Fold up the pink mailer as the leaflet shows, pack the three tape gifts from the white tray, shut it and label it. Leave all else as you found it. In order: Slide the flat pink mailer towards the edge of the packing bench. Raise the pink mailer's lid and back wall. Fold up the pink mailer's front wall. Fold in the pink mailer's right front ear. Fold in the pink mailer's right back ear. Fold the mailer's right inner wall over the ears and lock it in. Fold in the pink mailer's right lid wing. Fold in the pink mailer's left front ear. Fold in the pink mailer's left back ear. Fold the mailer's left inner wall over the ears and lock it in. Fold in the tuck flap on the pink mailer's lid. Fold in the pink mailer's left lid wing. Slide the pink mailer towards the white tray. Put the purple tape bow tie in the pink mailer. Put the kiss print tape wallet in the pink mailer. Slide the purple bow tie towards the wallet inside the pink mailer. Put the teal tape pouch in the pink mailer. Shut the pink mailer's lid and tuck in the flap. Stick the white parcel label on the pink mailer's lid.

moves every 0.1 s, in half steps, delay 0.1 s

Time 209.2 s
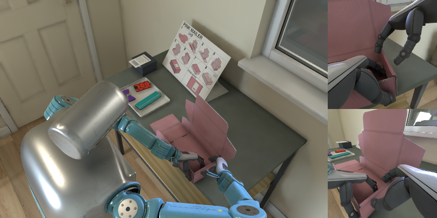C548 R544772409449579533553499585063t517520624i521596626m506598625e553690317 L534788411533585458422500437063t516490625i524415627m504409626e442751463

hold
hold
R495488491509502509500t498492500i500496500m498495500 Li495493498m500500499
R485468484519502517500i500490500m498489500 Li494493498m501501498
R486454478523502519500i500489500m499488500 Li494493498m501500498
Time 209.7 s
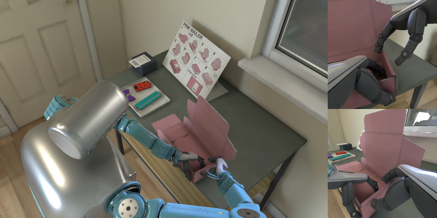C548 R543771407446576536553497585063t517517624i521594626m505596625e553691315 L534788411533585458422499438063t516489625i522414626m504409625e443751463

R492446477525502518500i500490500m500489500 Li494494497m500501498
R498430476526506526500t500505500i501500500m500501500 Li497495497m498502500
R503414479530512536500t500499500i501500500m500499500 Li501497499m496503502
R502410484533516542500t500501500i500499500m500499500
R504412487535518543500t500505499i500493499m500494499e472532439
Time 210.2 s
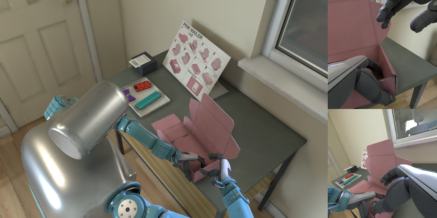C548 R541751402434549557561491579057t516514624i521586626m504587625e548692299 L534788411532585458422499438067t515489625i517407623m504408624e442751463

R513414490533522545500t500498500i500497500m500496500e471540444 Li506506503m500502502
R524418488532524548500m500498500e473534454
R539432492526528549500 Li506507502m500502502
R552450498520530552500 Li504508502m499502502
R564466506515532556500 Li501507501m497502501
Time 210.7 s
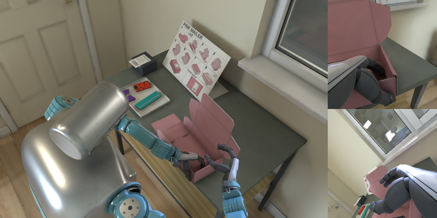C548 R548728400439502579579501561055t515512624i521582626m504582625e541699286 L534788411533585458422499437064t516490625i524411626m505409626e443752463

R571474511513532559500 Li498505500
R573486515513530561500
R575496517512530563500
R575508513510530567500
R572516507511530569500
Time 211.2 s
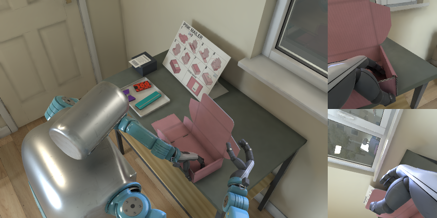C548 R566722404468469589583537543055t515512624i521582626m504582625e542702288 L534788411533585458422500437062t515490625i522416626m504410626e443752463

R563528502511528571500e514494524
R555538500513528573500e514494524
R548542495515530573500
R545546491517532572500
R543548487519536570500
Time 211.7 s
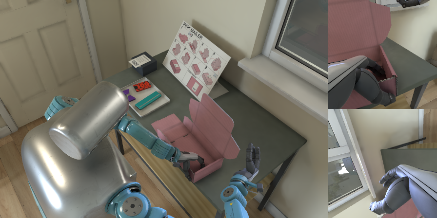C548 R585730404524453585549582531055t515512624i521582626m504582625e546702294 L534788411533585458422500438062t515490625i522416626m504410626e443752463

R538552484519538570500
R532556485517538570500
R528558484517540570500
R520556485517542568500
R514556484514542567500
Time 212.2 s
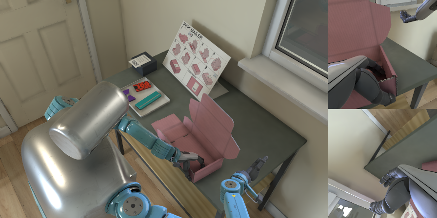C548 R595743400571470564507593536055t515512624i521582626m504582625e548703299 L534788411533585458422500438062t515490625i522416626m504410626e443752463

R507552483514540565500e510486523
R499548478514540565500
R488542476512540563500
R480540475507540562500
R470538476505536560500
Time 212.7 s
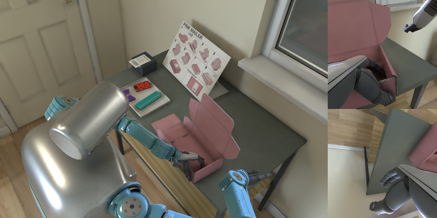C548 R595759392594520527468578554055t515512624i521582626m504582625e550700304 L534788411533585458422500438062t515490625i522416626m504410626e443752463

R462534477503534558500
R455526481501530559500
R450518488499526557500
R447512498501524557500
R449506510502522554500
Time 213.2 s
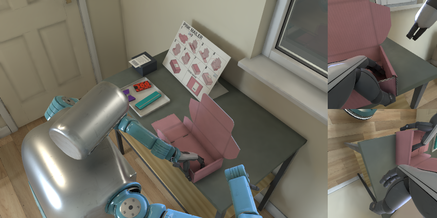C548 R583768386575566502450555567055t515512624i521582626m504582625e551697305 L534788411533585458422500438062t515490625i522416626m504410626e443752463

R453498521502520552500
R454492531504518550500
R457490539508516549500
R460490543509516547500e506502527
R462488544509516545500
